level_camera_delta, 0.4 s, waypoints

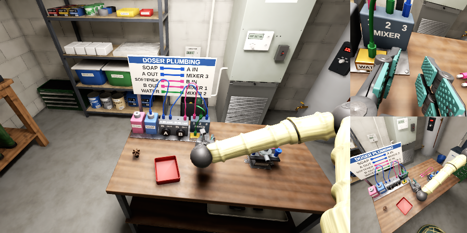R 165 643 609, 28 46 85, 95 1 -32, 35. Camera 729, 0 63 78, 100 0 0

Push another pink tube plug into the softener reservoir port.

R569494485465542520507
